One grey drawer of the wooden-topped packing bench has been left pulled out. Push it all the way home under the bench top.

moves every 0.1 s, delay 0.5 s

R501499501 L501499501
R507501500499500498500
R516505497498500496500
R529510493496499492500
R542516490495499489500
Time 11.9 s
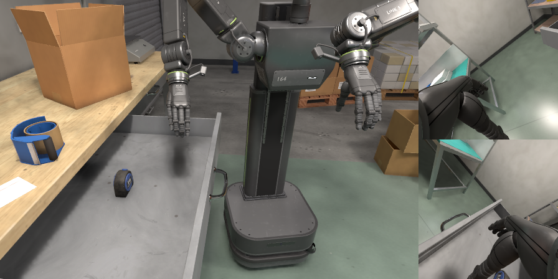C530 R482591430500600500511500401081t513490603i518589604m503590605r489590602l476588586e479494506 L583571401500600500489500599080t513510603i518411604m503410605r489410602l476412586e647511459

R552521487495500488500e484521473 L501500501
R558526487496501488500e485525463
R558531487497502489500e489528453
R558535487499502491500e492533446
R555540487500503493500e496538440
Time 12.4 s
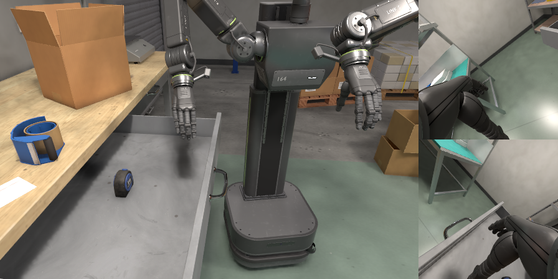C530 R490594428507600497511496401081t513490603i518589604m503590605r489590602l476588586e477497502 L583571401500600500489500599080t513510603i518411604m503410605r489410602l476412586e647511459

R551545488502504495500
R545550488504505497500
R539553489505505499500e512550441
R529552491505505500500
R518547494505505500500
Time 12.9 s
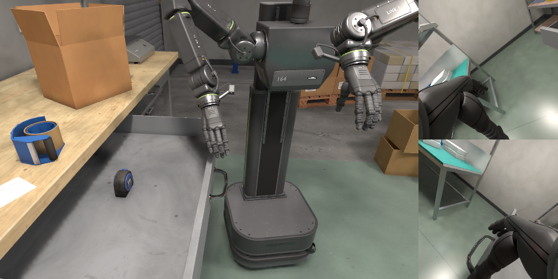C530 R514607421521598493508491401081t513490603i518589604m503590605r489590602l476588586e473508483 L583571401500600500489500599080t513510603i518411604m503410605r489410602l476412586e647511459

R504535497504504500500
R492520500
R483508502
R479502503500502501500
R473501504499503503500e488499513
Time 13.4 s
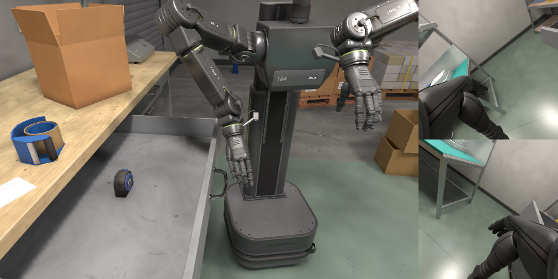C530 R529628417522597499501498400081t513490603i518589604m503590605r489590602l476588586e478526460 L583571401500600500489500599080t513510603i518411604m503410605r489410602l476412586e647511459

R463501505498506504500e487498516
R453501506498507505500l498500500
R445501507498509506500l497500500
R441501508497509507500
R439501508497510507500e482499528
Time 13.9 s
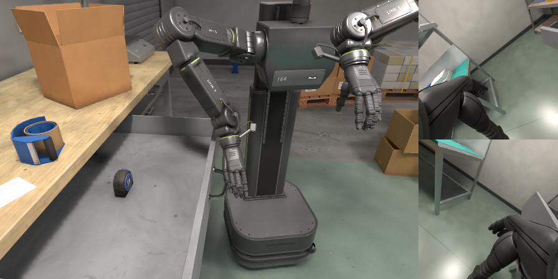C530 R524634417522598500499500400081t513490603i518589604m503590605r490590602l478588585e476530460 L583571401500600500489500599080t513510603i518411604m503410605r489410602l476412586e647511459

R439501508497510507500e485499526
R439501507498510507500l498502499e488498523
R439501507498510507500e489499522
R439501507497510507500l498503498e490501520
R439501507497509507500e492502517
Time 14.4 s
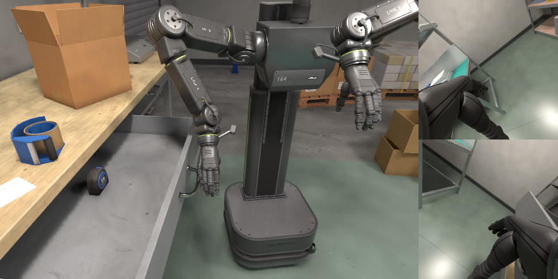C530 R500634419513599494487496401081t513490603i518589604m503590605r490590602l477586587e466530473 L583571401500600500489500599080t513510603i518411604m503410605r489410602l476412586e647511459

R439501507497509508500e493503515
R439501507497509508500e494505512
R439502507497510508500l498503498
R440502507497510507500
R441501506498509507500l498504498
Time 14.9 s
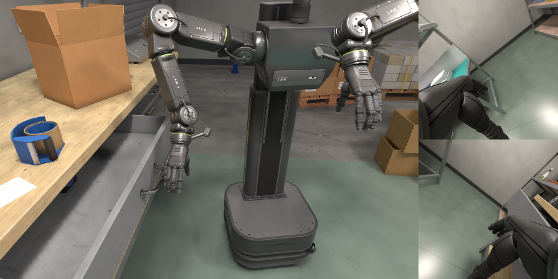C530 R474635422503599490475491404081t513490603i518589604m503590605r490590602l476587586e461529483 L583571401500600500489500599080t513510603i518411604m503410605r489410602l476412586e648511459

R444501506498509507500
R449500505498508506500e495512506
R457501505498507505500l498503498e496511504
R464500504498506505500l500499500e497510502
R471500504498504504500l501498501e497509503
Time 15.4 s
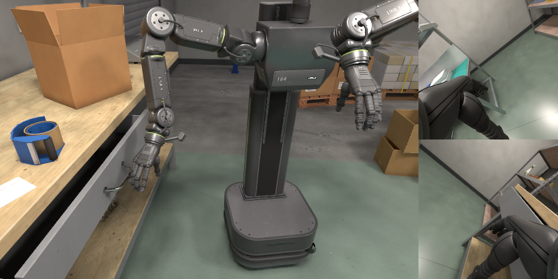C530 R448637424491599487463484408081t513490603i518589604m503590605r490590602l476587586e459532489 L583571401500600500489500599080t513510603i518411604m503410605r489410602l476412586e648511459

R477500503499504503500
R482499502
R486499502l500502499
R491499502
R495499502499500501500
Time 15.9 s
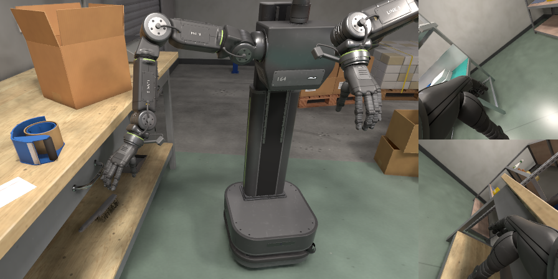C530 R430637425483597485456479413081t513490603i518589604m503590605r490590602l476587586e457536491 L583571401500600500489500599080t513510603i518411604m503410605r489410602l476412586e648511459

hold
R499498501l497503499
hold
Rl496504498
R502498501l495504498
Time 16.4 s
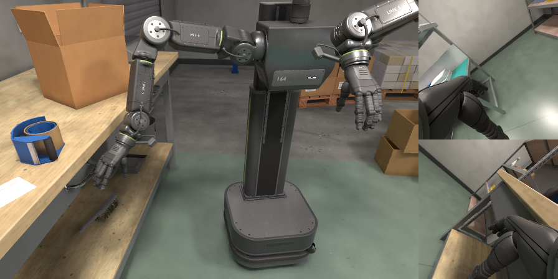C530 R424638426481597485455478413081t513490603i518589604m503590605r490590602l479586587e456538492 L583571401500600500489500599080t513510603i518411604m503410605r489410602l476412586e648511459

R509498500
R518498499l495504498
R532498498l496503498
R543498496l501500500e506491487
R550499496l502499501e507492484
R549499496e506495486
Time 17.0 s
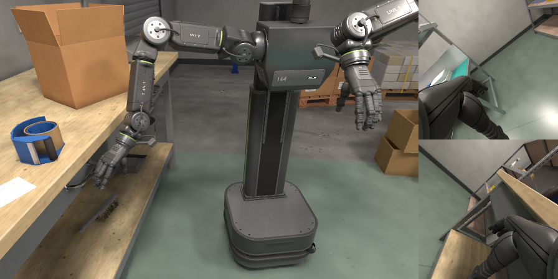C530 R424638426481597485455478414081t513490603i518589604m503590605r490590602l477587586e456538492 L583571401500600500489500599080t513510603i518411604m503410605r489410602l476412586e647511459

R541499498
R530499498
R518499499
hold
R503499501
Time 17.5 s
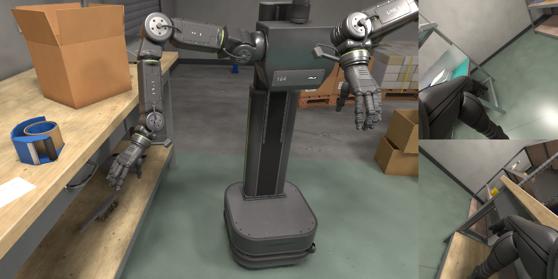C530 R441637424480597485455477414081t513490603i518589604m503590605r490590602l476589585e458535487 L583571401500600500489500599080t513510603i518411604m503410605r489410602l476412586e648511459

hold
hold
hold
hold
R501498502
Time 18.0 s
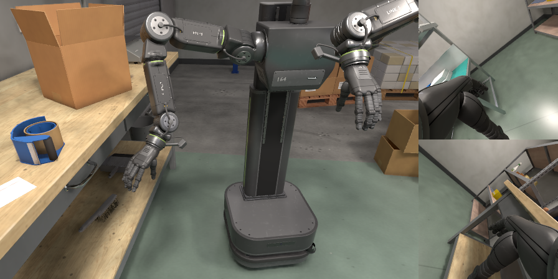C530 R448637423481597485455477414081t513490603i518589604m503590605r490590602l476589585e459535486 L583571401500600500489500599080t513510603i518411604m503410605r489410602l476412586e648511459

hold
hold
R501498501
hold
hold
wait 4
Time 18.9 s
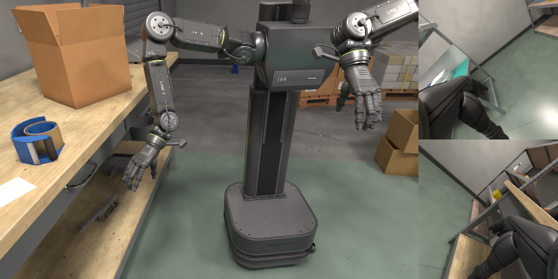C530 R448637423481597485455477414081t513490603i518589604m503590605r490590602l476589585e459534486 L583571401500600500489500599080t513510603i518411604m503410605r489410602l476412586e648511459

hold
hold
hold
hold
hold
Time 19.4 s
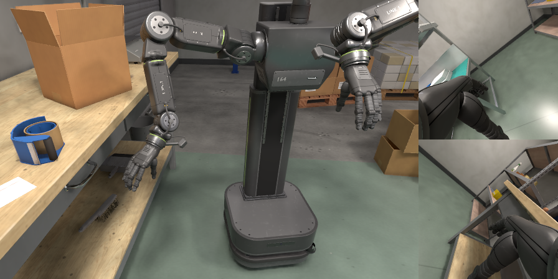C530 R448637423481597485455477414081t513490603i518589604m503590605r490590602l476589585e459534486 L583571401500600500489500599080t513510603i518411604m503410605r489410602l476412586e648511459

done
